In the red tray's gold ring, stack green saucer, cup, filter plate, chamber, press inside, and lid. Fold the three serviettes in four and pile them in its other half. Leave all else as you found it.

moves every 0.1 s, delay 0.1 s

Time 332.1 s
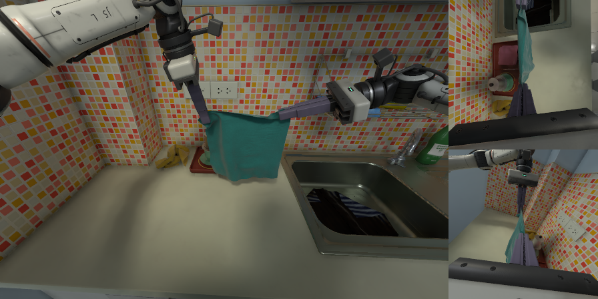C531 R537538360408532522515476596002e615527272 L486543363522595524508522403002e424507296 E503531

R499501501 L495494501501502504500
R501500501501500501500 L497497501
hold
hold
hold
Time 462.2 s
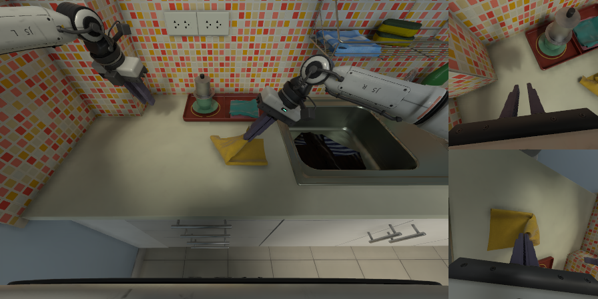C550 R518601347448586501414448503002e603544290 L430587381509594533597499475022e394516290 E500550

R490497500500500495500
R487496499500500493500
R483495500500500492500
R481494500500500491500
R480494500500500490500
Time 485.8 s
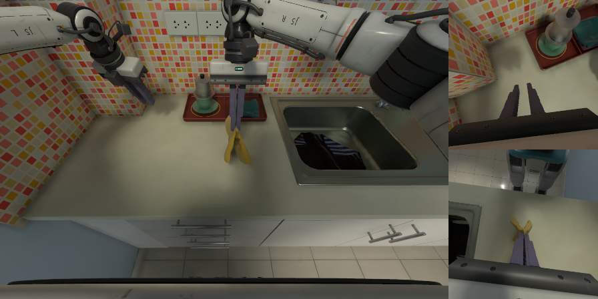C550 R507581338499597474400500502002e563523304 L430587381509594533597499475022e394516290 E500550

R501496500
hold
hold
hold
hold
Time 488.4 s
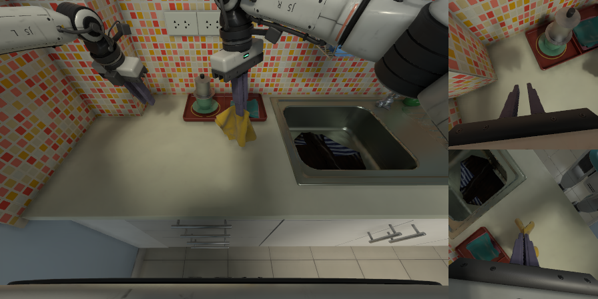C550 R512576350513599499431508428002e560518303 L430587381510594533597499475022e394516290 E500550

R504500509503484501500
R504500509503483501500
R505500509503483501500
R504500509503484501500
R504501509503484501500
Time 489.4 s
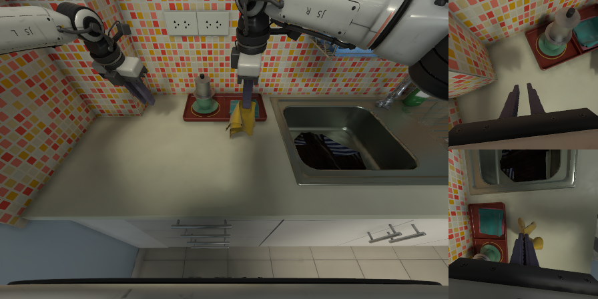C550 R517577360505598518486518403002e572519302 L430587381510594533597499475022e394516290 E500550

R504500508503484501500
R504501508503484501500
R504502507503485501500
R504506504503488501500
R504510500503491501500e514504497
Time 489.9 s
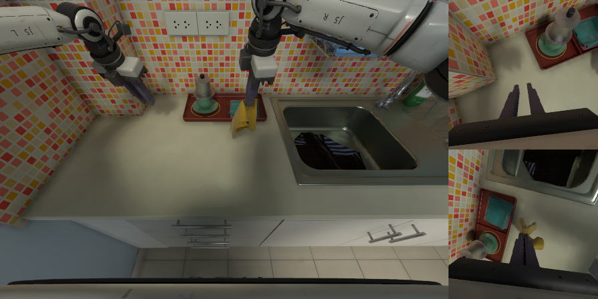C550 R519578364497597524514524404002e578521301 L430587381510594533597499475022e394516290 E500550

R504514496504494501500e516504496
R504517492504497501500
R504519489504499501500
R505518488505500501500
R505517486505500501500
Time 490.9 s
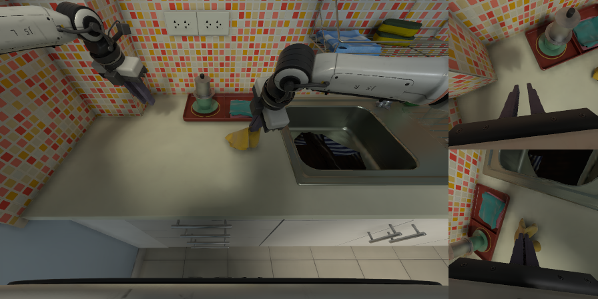C550 R524596352491590542520543412002e598529294 L430587381510594533597499475022e394516290 E500550

R504515485507500502500
R505514485507500502500
R504513485507500502500
R504513485507500501500
R504513485507500501500
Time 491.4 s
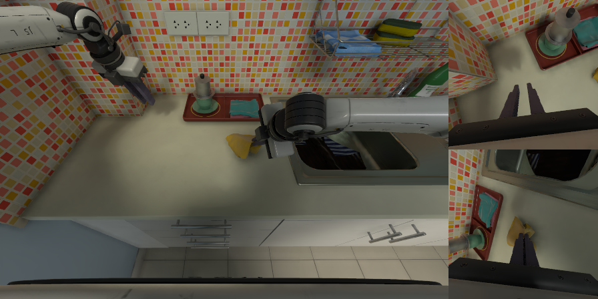C550 R526603343488583554519555419002e606535289 L430587381510594533597499475022e394516290 E500550

R504512485507500502500
R504512485507500502500
R504512486506500501500
R503511489505500501500
R502508491504500501500
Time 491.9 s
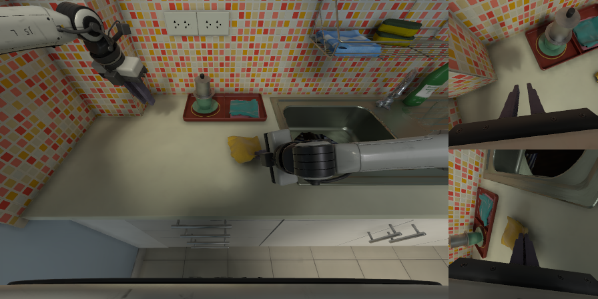C550 R528610335486576564517566426002e611542285 L430587381510594533597499475022e394516290 E500550

R502506494
R502504496501500500500e501500499
hold
hold
hold
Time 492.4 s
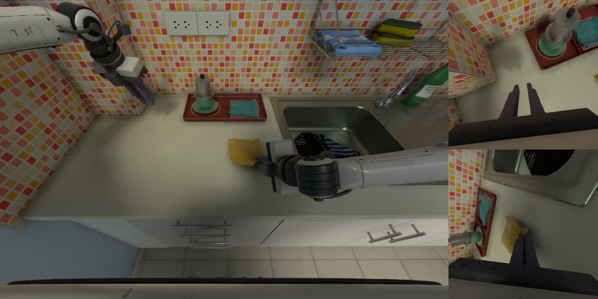C550 R529612333485573566517568429002e612545283 L430587381509594533597499475022e394516290 E500550

hold
hold
R500500500500500500516
hold
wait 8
R500498498
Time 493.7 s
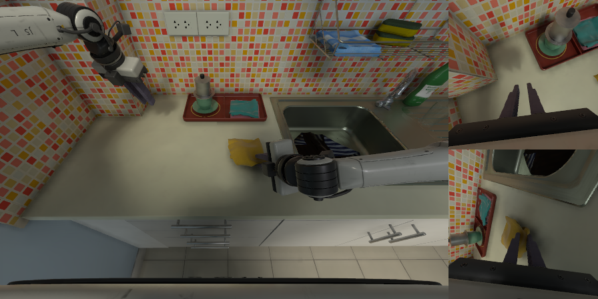C550 R529612333485573566517568429018e612545283 L430587381509594533597499475022e394516290 E500550

R501496495498500500500
R502492492496500499500
R502490491494501498511
R501488491492502498500
R499487492490502498500
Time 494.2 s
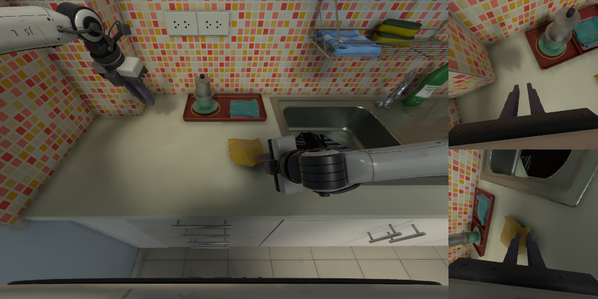C550 R530609329487578561517562424018e612542283 L430587381509594533597499475022e394516290 E500550

R498487495488502498500
R497488497487503498500
R495489499487504497500
R494491500487505497510
R493494501487504498500
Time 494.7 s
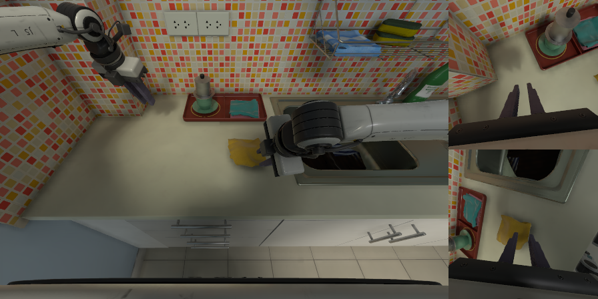C550 R528602327494591542514542411039e607533288 L430587381509594533597499475022e394516290 E500550

R493496502487504499500
R493497503487505499500
R492498503488505499500
R491499504488505499500
R491499504488505499500
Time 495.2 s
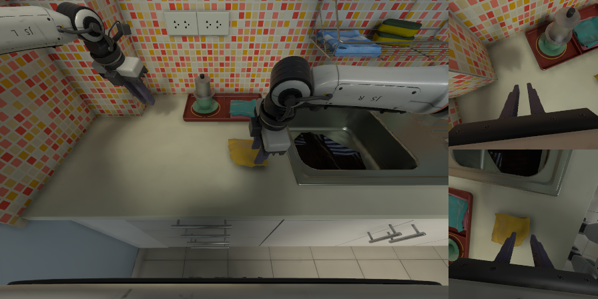C550 R524600329498598519506519402039e598531294 L430587381509594533597499475022e394516290 E500550

R493499504489504499500
R494499503491503500500
R495499502494502500500
R497499501496501499500
R499500500498501500500
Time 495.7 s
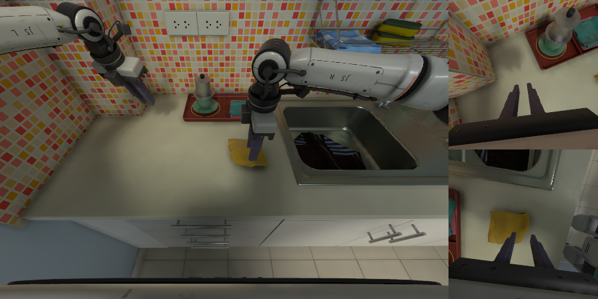C550 R520599330500600501500501400039e589531299 L430587381509594533597499475022e394516290 E500550

hold
hold
hold
hold
R496504503497500500500
R492509506494500500500
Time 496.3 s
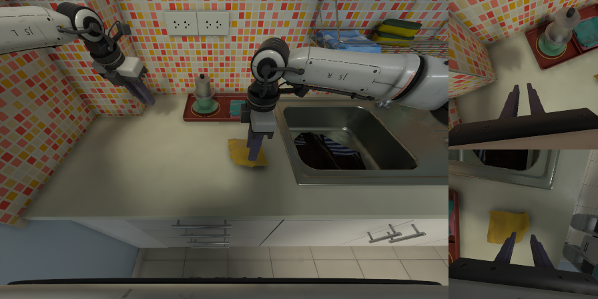C550 R520599330500600500500500400039e588531299 L430587381509594533597499475022e394516290 E500550

R488514509491500499500
R485517512490500499500
R485518511491500500500
R488517509493500501500
R492516507
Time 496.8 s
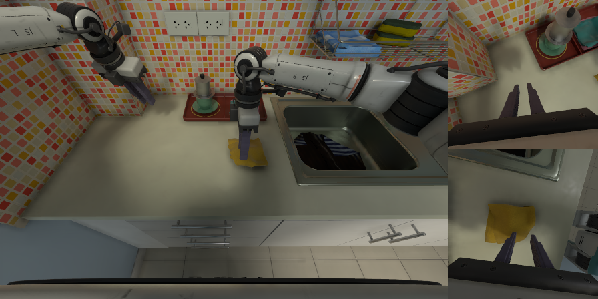C550 R514607335501599483499483401039e575537303 L430587381509594533597499475022e394516290 E500550

R495515506499500500500
R497512504
R499510502
R500507501
R500505500
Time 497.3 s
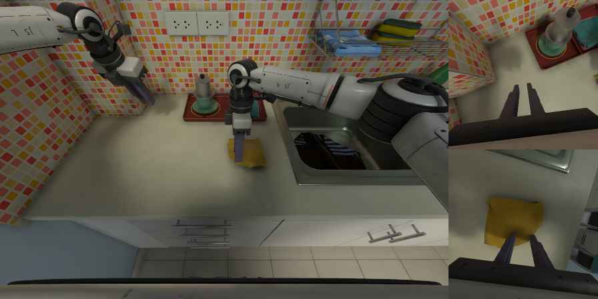C550 R511614338500598480500480402039e569541304 L430587381509594533597499475022e394516290 E500550

hold
hold
hold
R500500501
R500500502500501500500
R499500502500502500500
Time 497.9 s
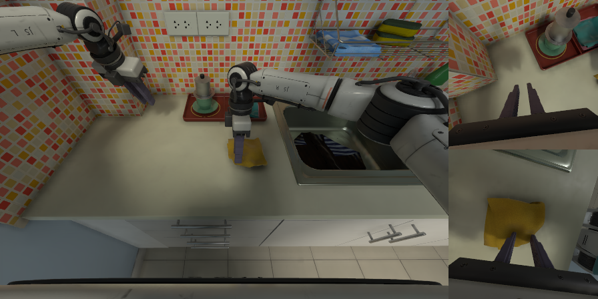C550 R511616338500598480500480402039e569542304 L430587381509594533597499475022e394516290 E500550

R499500504500503500500
R499500505500503500500
R498500506500503500500
R498500506500504500500
R499500506500504500500
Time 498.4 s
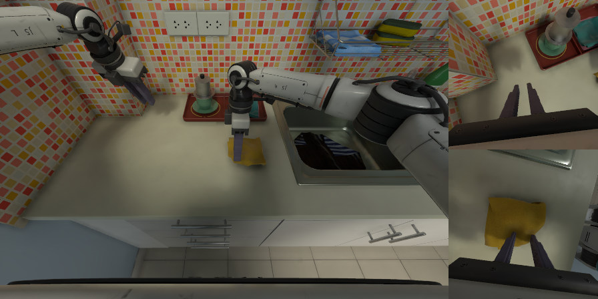C550 R510616340499598480495480402039e567542305 L430587381509594533597499475022e394516290 E500550

R499500505501504500500
R499500505501504500500
R499500506500504500500
R498500506500504500500
R498501506500504500500
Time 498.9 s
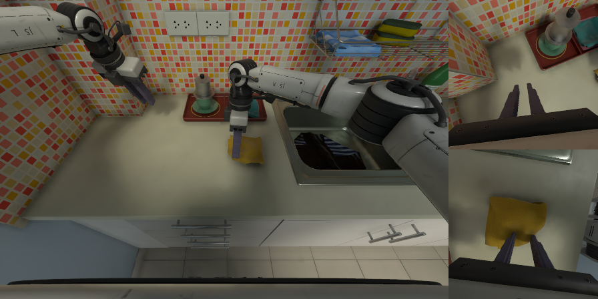C550 R510615343498598480487480403039e565542305 L430587381509594533597499475022e394516290 E500550

R499500505500503500500
R499500503
R500500502500501500500
hold
hold
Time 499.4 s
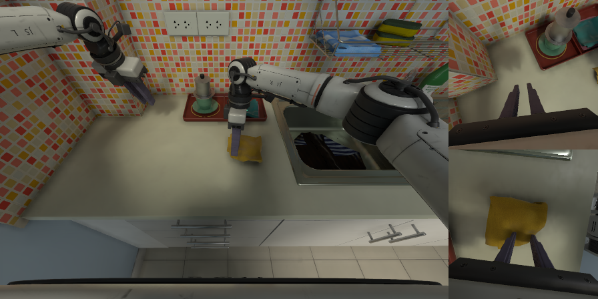C550 R509616346497598480482480404039e563542305 L430587381509594533597499475022e394516290 E500550

R500497500
R500493500
R501487499
R502483498501499500511
R505482494503498500500
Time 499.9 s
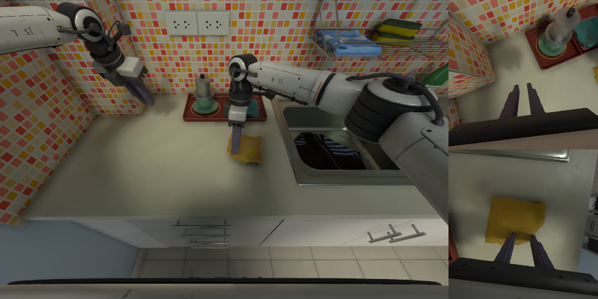C550 R509612345497598480482480404039e564540305 L430587381510594533597499475022e394516290 E500550

R508482489504497500500
R513483484506495499500e529485496
R515486481507493499500e533485493
R516491480507492499500
R515495481507492499500
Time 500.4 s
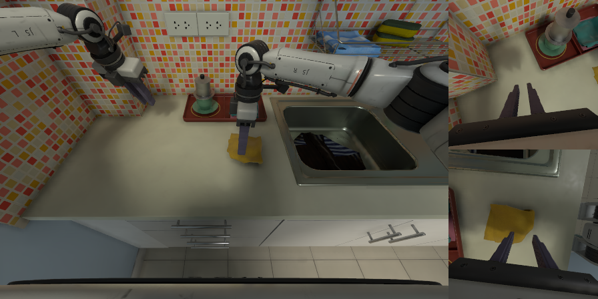C550 R515603339499600490490490401050e577533303 L430587381510594533597499475022e394516290 E500550

R512498485506494499500
R507500489504496500500
R503500495
R501500499
hold
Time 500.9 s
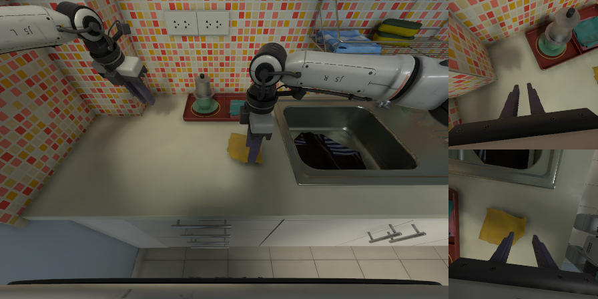C550 R520602332500600501499501400050e588531299 L430587381510594533597499475022e394516290 E500550

hold
hold
R499504502500502500506
R498508504501506500500
R496513507501510500500
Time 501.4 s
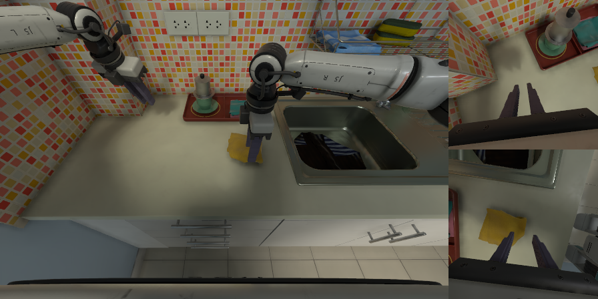C550 R520602332500600500498500400050e587531300 L430587381509594533597499475022e394516290 E500550

R495516509501512500500
R496516508501510500500
R497516505501506500500
R499516502501503500500
R500515501
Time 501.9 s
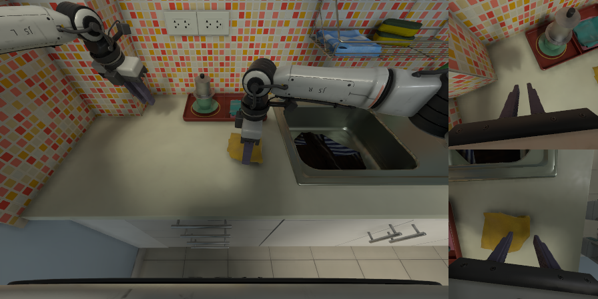C550 R518610336501600502481502402056e584535301 L430587381509594533597499475022e394516290 E500550

R500513500
R500510500
R500507500
R500504500
R500502500
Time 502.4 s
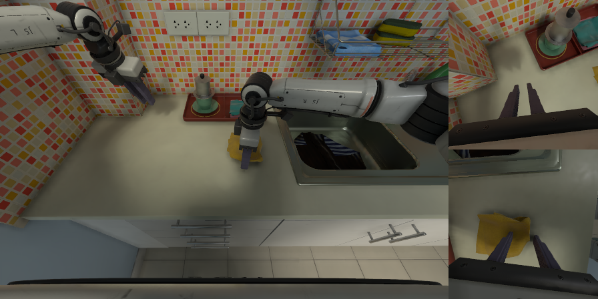C550 R518617336501600502480502402056e584538301 L430587381509594533597499475022e394516290 E500550

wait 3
R500501500500500500494
hold
hold
R500500500499500500496
R500500501
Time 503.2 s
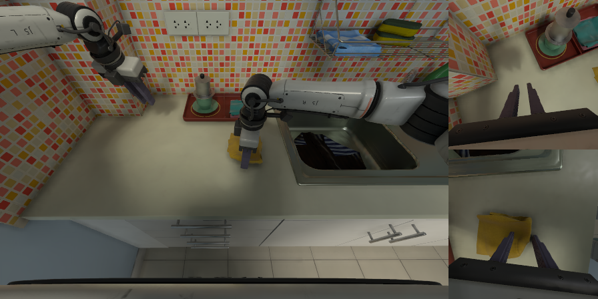C550 R518617336501600503480503402050e584539301 L430587381509594533597499475022e394516290 E500550

R501501503500500500494
R501501504
R501500505500500500494
R501500505
R501501505500500500494
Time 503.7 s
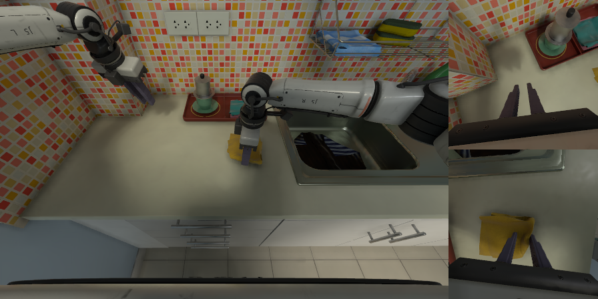C550 R518617338500600502480502402034e583539301 L430587381509594533597499475022e394516290 E500550

R501501505
R501500505500500500494
R501501506
R501501506500500500494
R501500505
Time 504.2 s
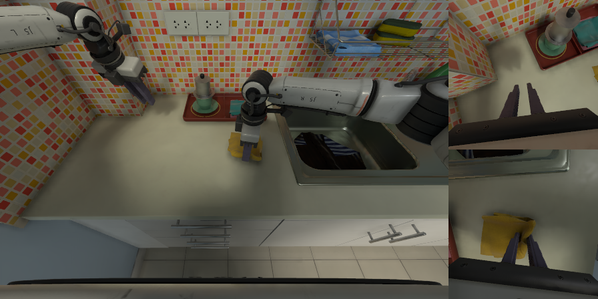C550 R519617341500600502480502402022e583539301 L430587381509594533597499475022e394516290 E500550

R501501504500500500494
hold
R500501501500500500496
hold
R500501500500500500497
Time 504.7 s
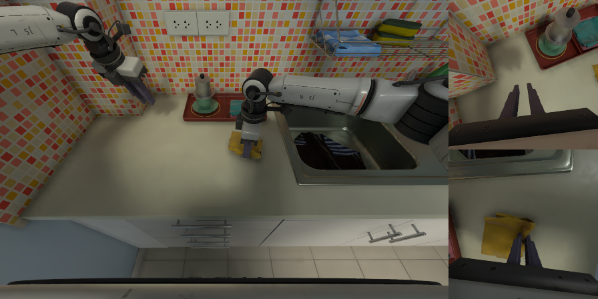C550 R519617342500600502480502402009e582539302 L430587381509594533597499475022e394516290 E500550

hold
hold
hold
R500501500500500500497
hold
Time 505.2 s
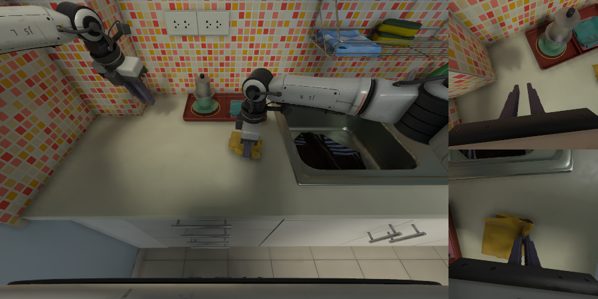C550 R519617342500600502480502402007e582539302 L430587381509594533597499475022e394516290 E500550

R500499501
R500495502
R501489503500499500500
R501483505500498500500
R502478507500498500500
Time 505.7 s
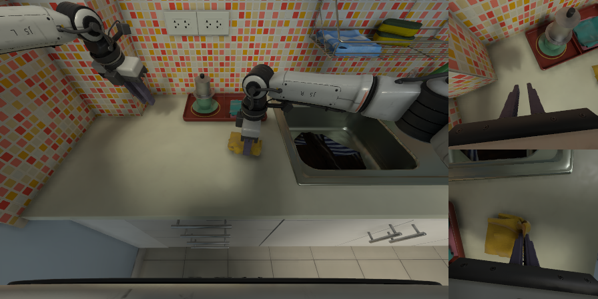C550 R519614343500600502481502402003e582538302 L430587381509594533597499475022e394516290 E500550

R502476507500497499500
R502476507500497499500
R501475507501497500500
R501475507502496500500
R501475507503496500500
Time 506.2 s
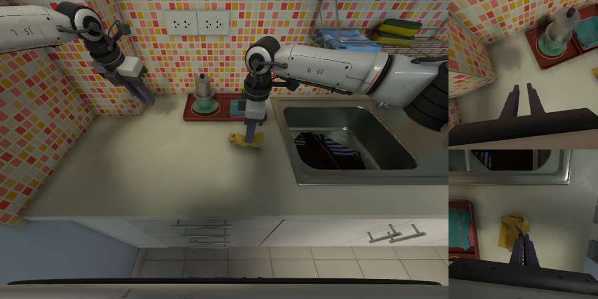C550 R520601347501600503486503401003e581532302 L430587381509594533597499475022e394516290 E500550

R501476506503496500500
R501476506503496499500
R502476507503496499500
R501476507503495500500
R501479506502496500500
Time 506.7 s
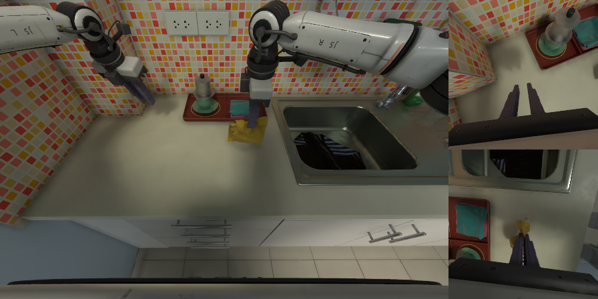C550 R521588351501600509494509401003e581525301 L430587381509594533597499475022e394516290 E500550

R501483504502497500500
R500488503502498500500
R500492502
R500497501500499500500
hold
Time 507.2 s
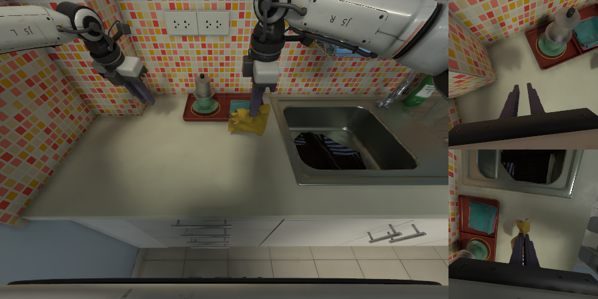C550 R521579353500599512499512401003e581521300 L430587381509594533597499475022e394516290 E500550

hold
hold
hold
hold
hold
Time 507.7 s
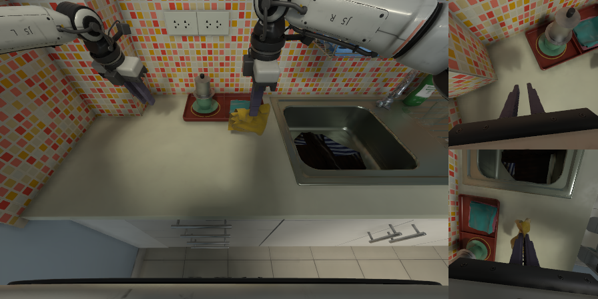C550 R521579353500599512500512401003e581521300 L430587381509594533597499475022e394516290 E500550

hold
hold
hold
hold
L505501499500501500508
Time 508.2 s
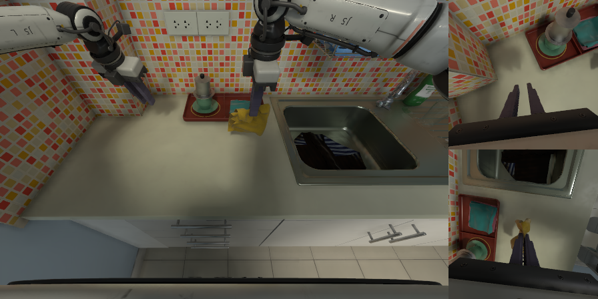C550 R521579353500599512500512401003e581521300 L430587381509594533597499475022e394516290 E500550

L511501497501504500500e501496500
L519502495502507499500
L526503494503510498500
L533505492503512498500
L539505491504514498500
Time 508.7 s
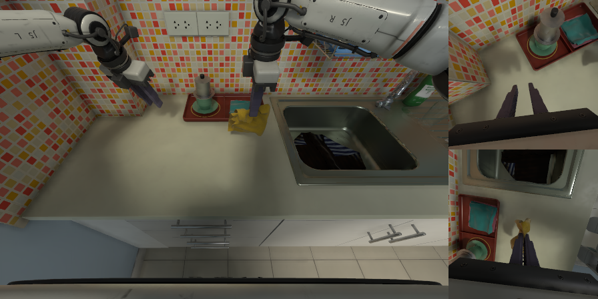C550 R521579353500599512500512401003e581521301 L438588379514593534594499465030e394516289 E500550

L541505490504515498500
L540505489504515497500
L539505490504515497500
L536505490504514497500
L532504491505513495500e499506501
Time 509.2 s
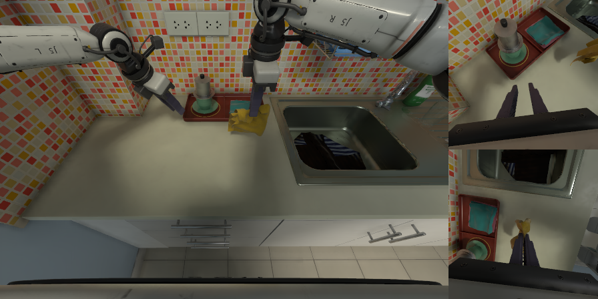C550 R521579353500599512500512401003e581521300 L460591373528589535580499440030e395518291 E500550

L527504491506513493500e495509499
L520504492506512492500e490513496
L516504493506511491500
L515504493506511491500
L515504492506511490500
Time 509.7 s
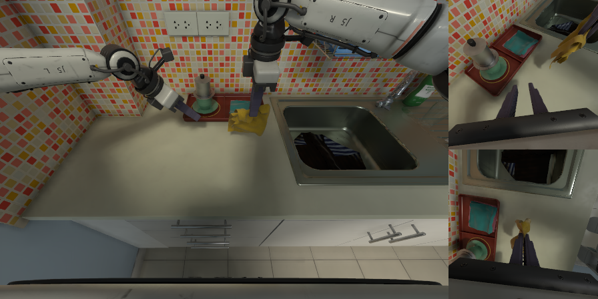C550 R521579353500599512500512401003e581521300 L474593368547581536564498423030e392524290 E500550

L514503492506511490500
L513503492506511491500
L513503493506511491500
L513504493506510490500
L513504493506510489500
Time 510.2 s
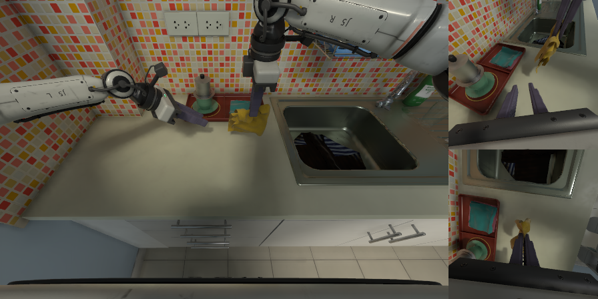C550 R521579353500599512500512401003e581521300 L481595364567567532546497411030e387536287 E500550

L512503493506509488500
L510503494506507488500
L510503494505507487500
L510503495505507486500
L509503495505506486500
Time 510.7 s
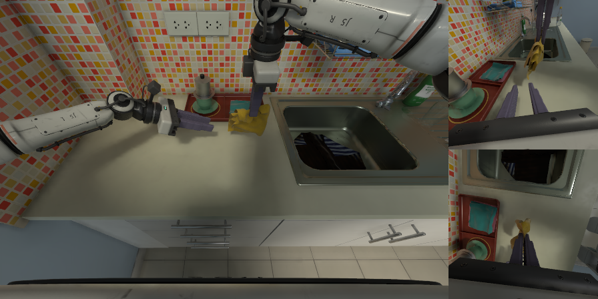C550 R521579353500599512500512401003e581521301 L488597360585546526531498405030e386554283 E500550

L507502495504505488500
L506502496503504490500
L505501497502503492500
L503501498502502495500
L501501499
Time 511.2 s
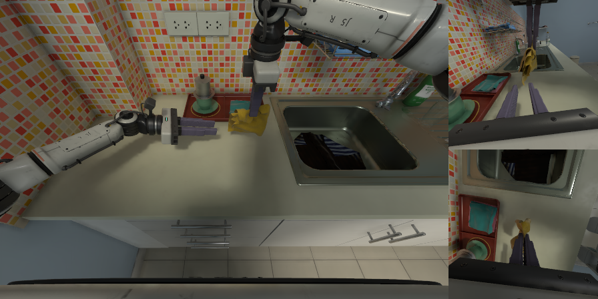C550 R521579353500599512500512401003e581521300 L491598358595525521522499402030e390568280 E500550

hold
hold
hold
L501500500
L504500501
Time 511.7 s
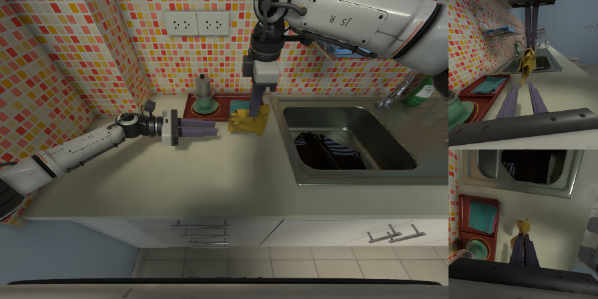C550 R521579353500599512500512401003e581521300 L492599358595524520521500402030e391569280 E500550

L508502501
L512504503
L517505504
L520504504
L521505504
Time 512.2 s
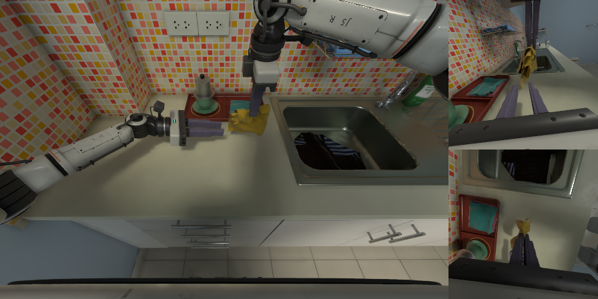C550 R521579353500599512500512401003e581521300 L498600359595524520521500402030e394571282 E500550

L520506504500500500500
L519505504
L515504503
L509502502
L504501501
